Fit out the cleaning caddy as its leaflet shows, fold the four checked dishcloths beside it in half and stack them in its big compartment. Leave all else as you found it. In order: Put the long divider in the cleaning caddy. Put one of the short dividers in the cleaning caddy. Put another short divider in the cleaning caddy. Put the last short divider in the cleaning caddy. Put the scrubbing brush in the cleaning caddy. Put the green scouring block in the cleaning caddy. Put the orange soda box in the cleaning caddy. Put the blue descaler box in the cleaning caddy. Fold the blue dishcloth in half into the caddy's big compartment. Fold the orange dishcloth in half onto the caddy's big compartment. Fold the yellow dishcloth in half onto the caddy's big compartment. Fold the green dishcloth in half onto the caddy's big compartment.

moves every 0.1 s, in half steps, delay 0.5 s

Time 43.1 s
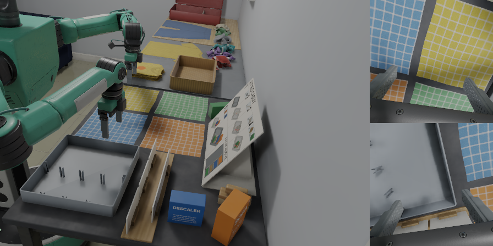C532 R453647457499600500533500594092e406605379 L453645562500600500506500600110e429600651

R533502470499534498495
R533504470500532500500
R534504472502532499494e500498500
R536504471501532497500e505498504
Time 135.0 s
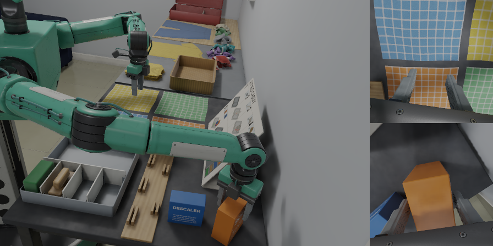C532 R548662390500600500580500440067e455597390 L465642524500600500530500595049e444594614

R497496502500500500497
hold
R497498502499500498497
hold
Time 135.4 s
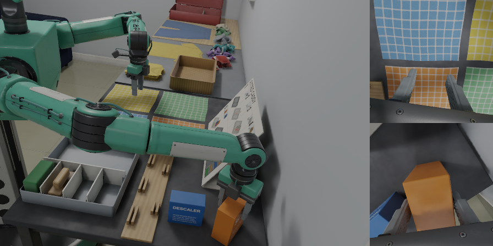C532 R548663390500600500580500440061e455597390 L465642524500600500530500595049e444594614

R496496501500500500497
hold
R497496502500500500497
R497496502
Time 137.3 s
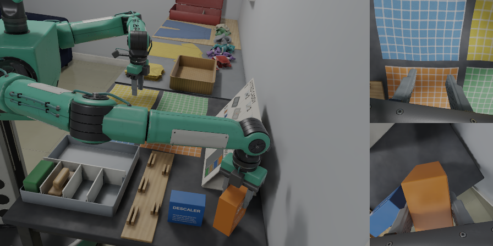C532 R548647390500600500580500440053e454589391 L465642524500600500530500595049e444594614

R495482503
hold
hold
hold
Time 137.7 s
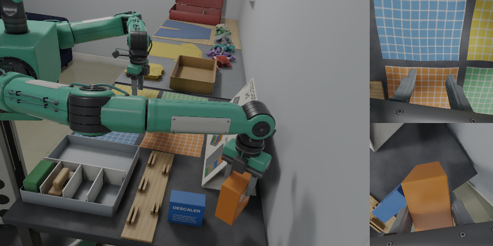C532 R547638390500600500580500440053e454585392 L465642524500600500530500595049e444594614

R482496505500498500500
R465496509500496500500
R446494510500492500500
R434492514500490500500
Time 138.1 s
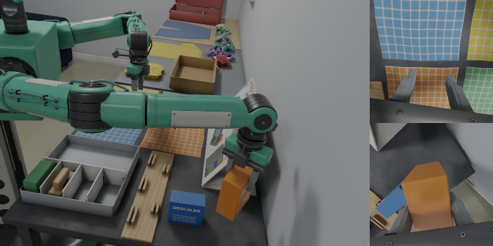C532 R547635390500600500580500440053e454585392 L465642524500600500530500595049e444594614

R422494517500490500500
R415494522500488500500
R413496521500486500500e442500448
R413496521500486500500
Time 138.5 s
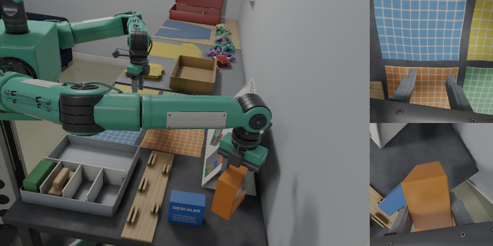C532 R541636392500600500582500443053e448584385 L465642524500600500530500595049e444594614

R411494523500488500500
R411494523499488503500
R413494521501486502500
R413496521500486500500
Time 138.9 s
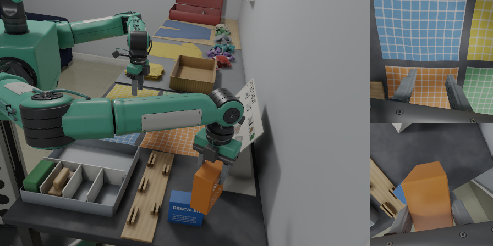C532 R524636396501600500587500450053e434584371 L465642524500600500530500595049e444594614

R412496520500488500500
R412496520501488502500
R413494521501486502500
R413496521498486501500
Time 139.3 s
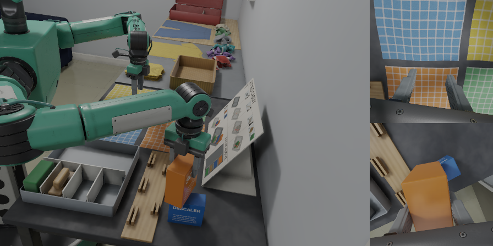C532 R503636401501600500592499460053e421587362 L465642524500600500530500595049e444594614

R413496521498488501500
R413496521501488502500
R413496521501486502500
R413496521500486500500
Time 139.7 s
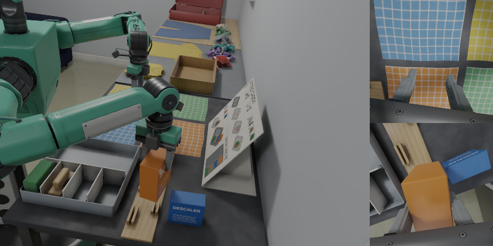C532 R485636405501600500595499470053e410594355 L464642524500600500530500595049e444594614

R419500520500488500500
R432506518501490502500
R459516511499494503500
R483524504
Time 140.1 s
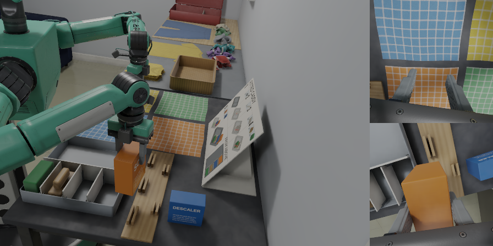C532 R466636409501600500598499479053e400601351 L465642524500600500530500595049e444594614

R497516502
hold
hold
hold
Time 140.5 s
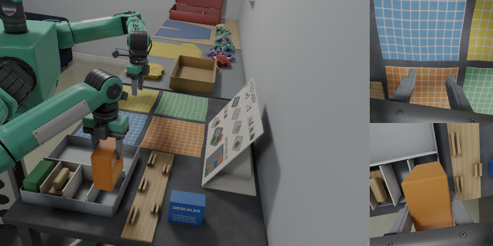C532 R455638412501600500599500485053e392607349 L464642524500600500530500595049e444594614

R498496501
R498500501
R497502502
R495504503
R495506503
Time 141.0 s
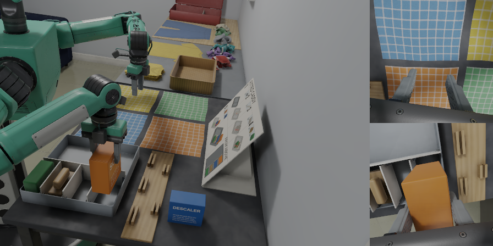C532 R455641412500600500599500485053e392607348 L464642524500600500530500595049e444594614

R497506502
R497506502
R496506501
R497508499
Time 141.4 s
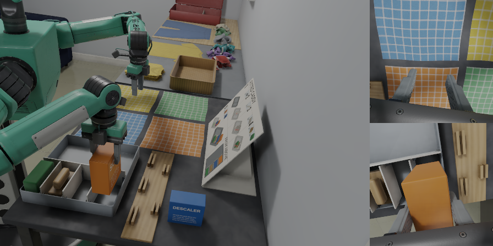C532 R454643412500600500599500485053e392608348 L465642524500600500530500595049e444594614

R498506501
R499506503
R498506504
R497506502
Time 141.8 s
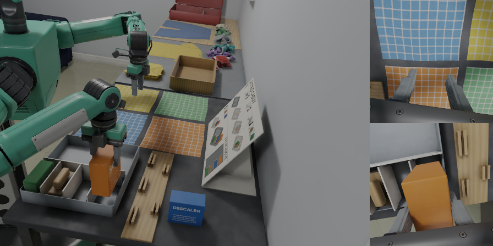C532 R454645412500600500599500485053e391608348 L465642524500600500530500595049e444594614

R497506499
R498508501
R497508502
R497506502
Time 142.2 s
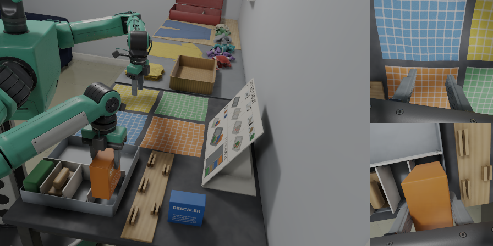C532 R454647413500600500599500485053e391609348 L465642524500600500530500595049e444594614

R498506501
R498506501
R497508502
R497508502
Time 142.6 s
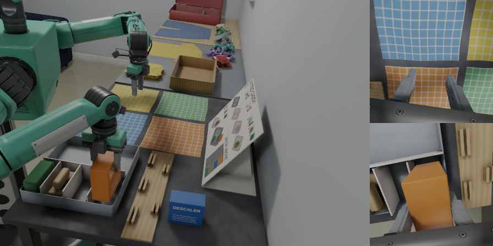C532 R454650412500600500599500485053e390609348 L465642524500600500530500595049e444594614

R498506501
R498506501
R497506502
R497506502
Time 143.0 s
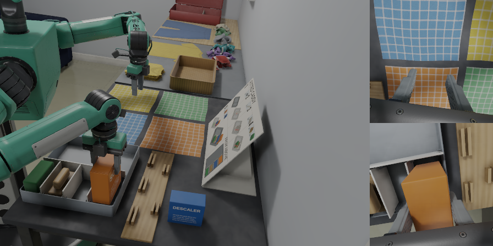C532 R454653412500600500599500485053e390610348 L465642524500600500530500595049e444594614

R498506501
R498506501
R497506502
R497508502
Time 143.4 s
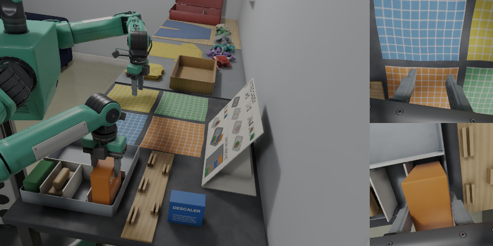C532 R454655412500600500599500485053e389610348 L465642524500600500530500595049e444594614

R498508501
R498506501
R497506502
R497506502
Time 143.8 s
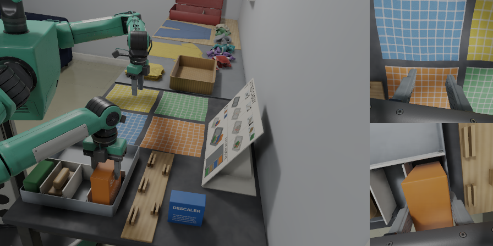C532 R454657412500600500599500485053e389610348 L465642524500600500530500595049e444594614

R498506501
R498506501
R498496501
hold
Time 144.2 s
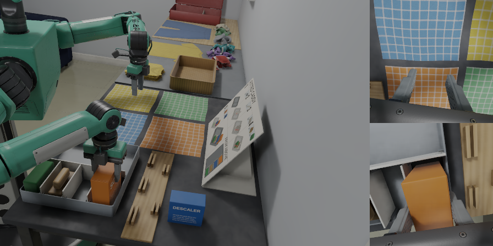C532 R454660412500600500599500485053e389610348 L465642524500600500530500595049e444594614

hold
hold
hold
hold
hold
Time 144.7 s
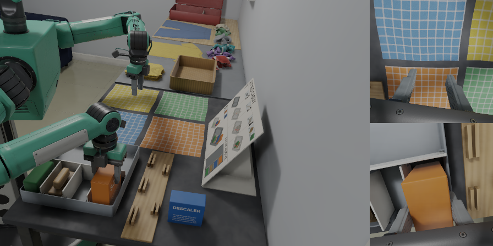C532 R454661412500600500599500485053e389610348 L465642524500600500530500595049e444594614

R498496504
R498496504500500500513
hold
R498498501
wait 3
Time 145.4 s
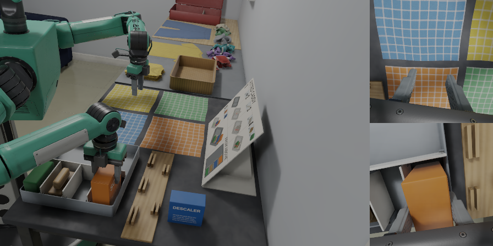C532 R454661413500600500599500485061e389610348 L464642524500600500530500595049e444594614

R497482502
R496464501
R497444499
R500432500500498500500
R512440499500490500500
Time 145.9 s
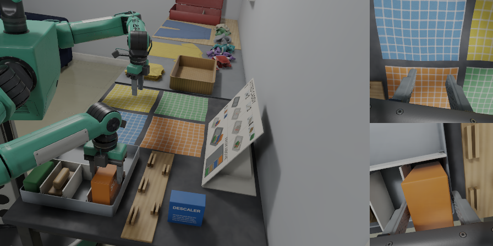C532 R454661413500600500599500485066e389610348 L465642524500600500530500595049e444594614

R527456496500480500500
R537478494500472500500
R540492492499468498500
R542500490497466499500
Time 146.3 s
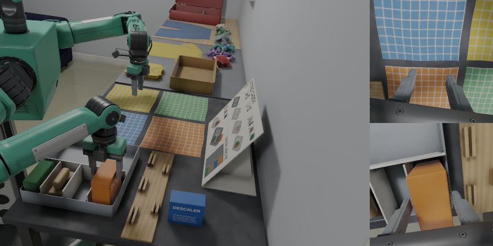C532 R454650412500600500599500485066e390609348 L464642524500600500530500595049e444594614

R543500492500464500500
R544500494500464500500
R543500492499466498500
R545498491499466498500
